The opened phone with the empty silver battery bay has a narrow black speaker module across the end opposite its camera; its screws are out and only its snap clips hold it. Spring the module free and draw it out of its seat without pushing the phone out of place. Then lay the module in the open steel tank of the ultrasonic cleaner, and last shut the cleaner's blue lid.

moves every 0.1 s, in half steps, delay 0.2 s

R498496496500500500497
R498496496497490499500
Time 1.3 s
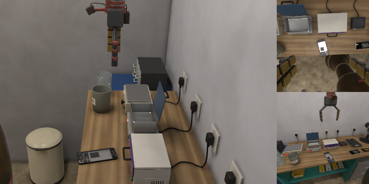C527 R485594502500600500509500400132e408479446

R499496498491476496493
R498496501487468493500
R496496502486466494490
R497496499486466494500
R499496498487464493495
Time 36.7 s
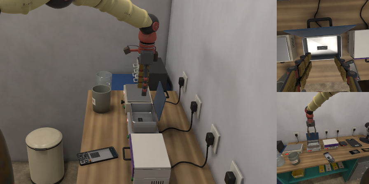C527 R514643549500600500505500400064e441535482

hold
hold
hold
R508476498504500498509
R522460500508502498522
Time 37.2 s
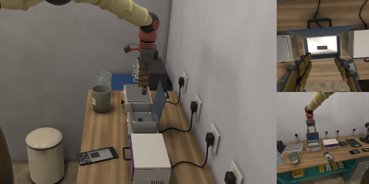C527 R514642549499600500505500400064e442533482

R541450501512502498500
R552454500512502498500
R564466501508502498500
R570480504
R565496504
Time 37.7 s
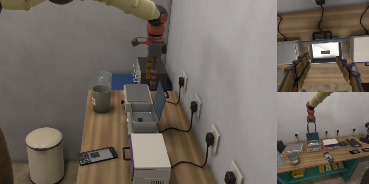C527 R524632549501600508504508400076e444532479

R557500502
R546498498
R535496498
R516496496
hold
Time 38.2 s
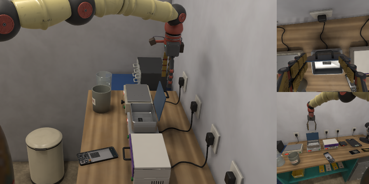C527 R541632551501600508504508400086e455547481

hold
R494496497
R496500497502500499500
R505516497
R510536497
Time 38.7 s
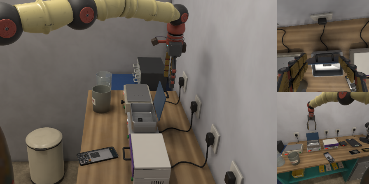C527 R542632551501600508504508400086e457551482

R503554496
R493556495
R484548495
R481536494502500499494
R471520493
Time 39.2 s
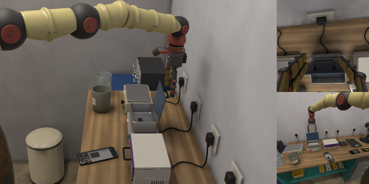C527 R544644551501600509504509400086e458558482

R462506493500500500489
R463492494
R469492493
R484492495
R494494497
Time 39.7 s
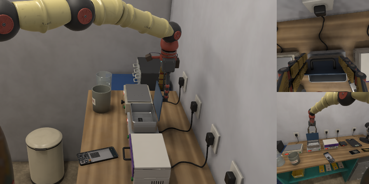C527 R537648551501600509504509400086e455551482

hold
R496498497500500500486
R495494496
hold
hold
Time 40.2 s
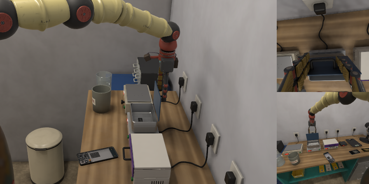C527 R536649551501600509504509400068e454550482

hold
hold
R488492495
R479490495
R469490493
R465490494
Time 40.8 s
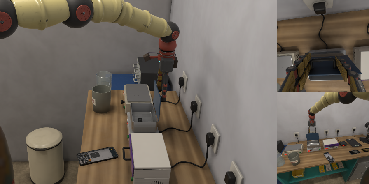C527 R535648551501600509504509400066e453549482

R462492493498498501500
R461496494497498499500
R456502494497498495500
R454506495497500490500
R456512494496500488500
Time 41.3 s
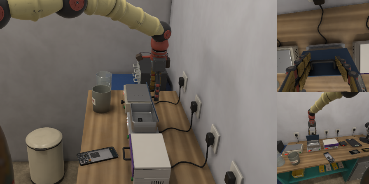C527 R527649550502600508504508400066e448541481

R458516493498500488500
R461520494497500486500
R466522495497498486500
R470526495496498488500
R475528495496500488500
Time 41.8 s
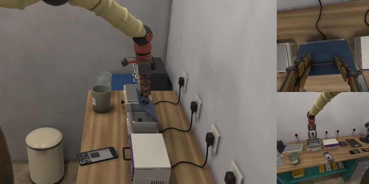C527 R517653549514599506504506400066e439533481

R478526496496500488500
R482526496497500490500
R486522496498500492500
R488518495498498492500
R491514496499498494500
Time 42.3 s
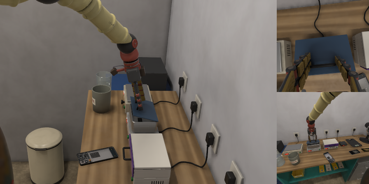C527 R511661549525597504504503400067e434533483

R494510497498500496500
hold
hold
R496496497
hold
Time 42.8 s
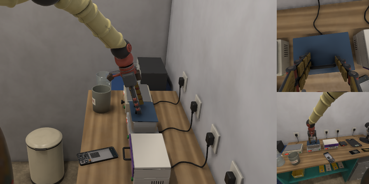C527 R510665548531595504503503400067e432535484

hold
hold
R495496496
R494496497
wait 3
R495496496498498501517
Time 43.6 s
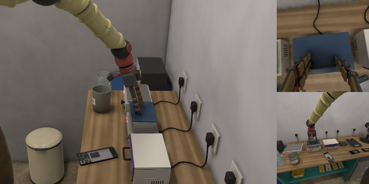C527 R510666548530595504503503400067e432534484

Re501520502
R495496496
hold
hold
hold
hold
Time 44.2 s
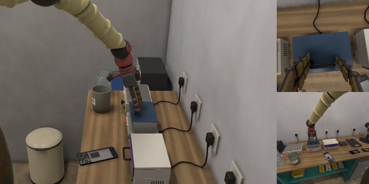C527 R509666548530595503504502400073e431535484

R499496498
R499482498502500499506
R499456498
R494430497500500500515
R484414495
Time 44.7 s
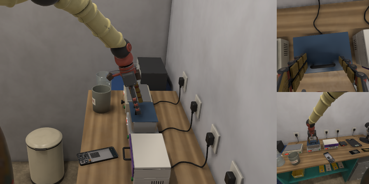C527 R509664548530595504504502400089e431534484

R473406496500500500527
R464404496
R460412496498500501525
R462424497
R473446496
